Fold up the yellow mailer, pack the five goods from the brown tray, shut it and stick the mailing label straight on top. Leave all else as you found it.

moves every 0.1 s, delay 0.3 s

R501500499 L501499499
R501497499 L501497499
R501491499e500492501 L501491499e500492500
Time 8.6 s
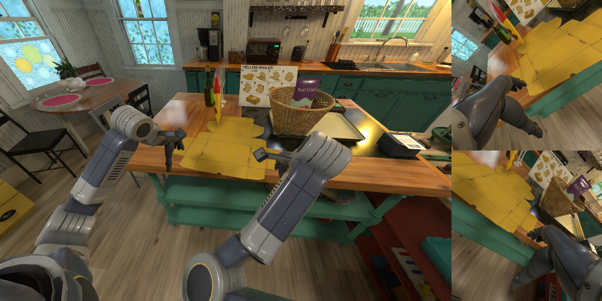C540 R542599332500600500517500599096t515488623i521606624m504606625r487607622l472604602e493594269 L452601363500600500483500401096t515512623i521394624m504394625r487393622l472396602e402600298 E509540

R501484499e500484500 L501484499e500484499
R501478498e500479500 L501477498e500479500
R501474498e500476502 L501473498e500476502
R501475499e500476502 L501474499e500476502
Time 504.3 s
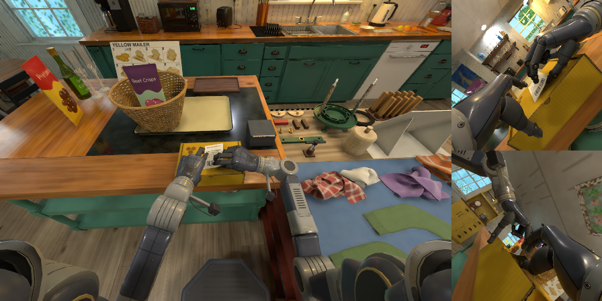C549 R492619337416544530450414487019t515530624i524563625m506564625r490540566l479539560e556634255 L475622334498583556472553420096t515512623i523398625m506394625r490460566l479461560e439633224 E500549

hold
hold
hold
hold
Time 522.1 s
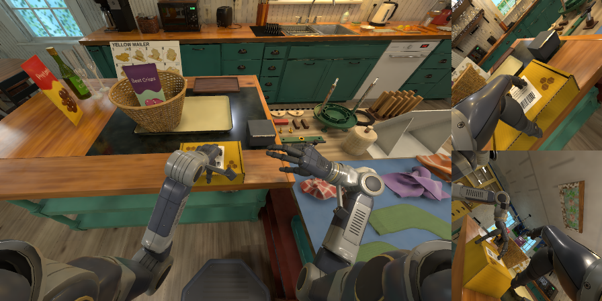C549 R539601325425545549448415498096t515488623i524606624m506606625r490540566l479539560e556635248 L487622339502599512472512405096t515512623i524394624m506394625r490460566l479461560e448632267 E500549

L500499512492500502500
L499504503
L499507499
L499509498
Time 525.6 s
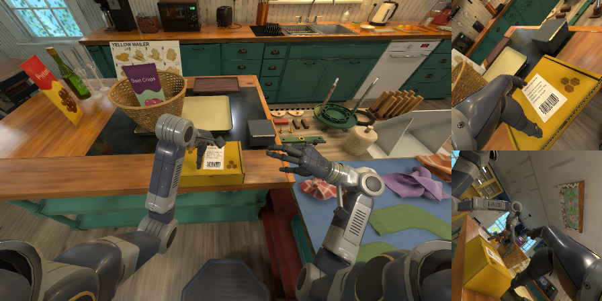C550 R539601325425545549448415498096t515488623i524606624m506606625r490540566l479539560e556635247 L478616346498600501472500404096t515512623i524394624m506393626r490460566l479461560e449625281 E500549

L460485483512504495500
L460485483512505496500
L461486483512505496500
L461486482512504496500
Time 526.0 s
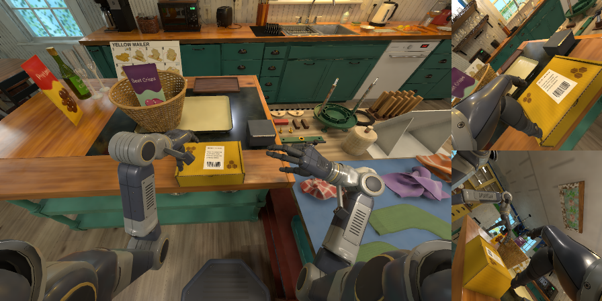C549 R539601325425545549448415498096t515488623i524606624m506606625r490540566l479539560e556635248 L463608340506598520468521408096t515512623i524394624m506393626r490460566l479461560e444630272 E500549

L463487484511504496500
L478492490507503498500
L493498496
hold
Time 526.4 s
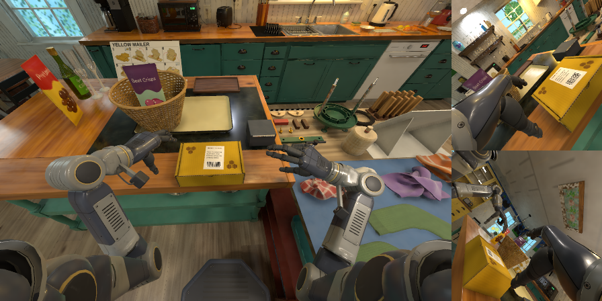C549 R539601325425545549448415498096t515488623i524606624m506606625r490540566l479539560e556635248 L446602334514592538464540416096t515512623i524394624m506393626r490460566l479461560e441633263 E500549

hold
hold
L500499499
hold
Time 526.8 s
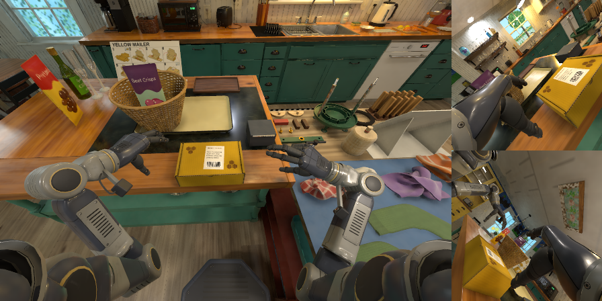C549 R539601325425545549448415498096t515488623i524606624m506606625r490540566l479539560e556635248 L442600332516590541463544418096t515512623i524394624m506393626r490460566l479461560e440633261 E500549

hold
hold
hold
hold
hold
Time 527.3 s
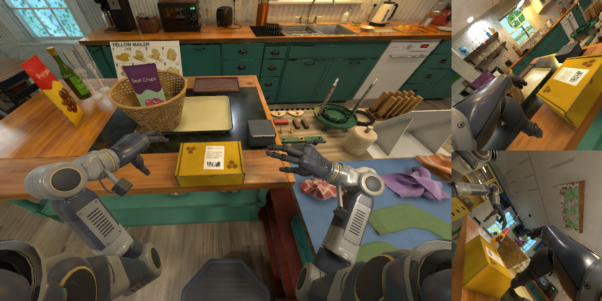C549 R539601325425545549448415498096t515488623i524606624m506606625r490540566l479539560e556635248 L442600332516590541463543418096t515512623i524394624m506393626r490460566l479461560e440633261 E500549

hold
hold
hold
hold
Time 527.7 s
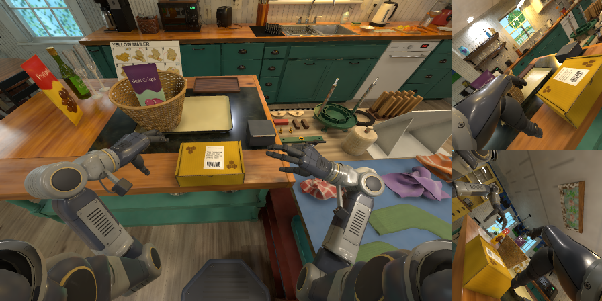C549 R539601325425545549448415498096t515488623i524606624m506606625r490540566l479539560e556635248 L442600332516590541463543418096t515512623i524394624m506393626r490460566l479461560e440633262 E500549

hold
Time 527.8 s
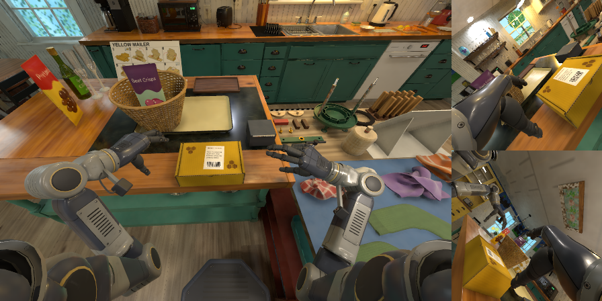C549 R539601325425545549448415498096t515488623i524606624m506606625r490540566l479539560e556635248 L442600332516590541463543418096t515512623i524394624m506393626r490460566l479461560e440633261 E500549

hold
hold
hold
hold
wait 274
done
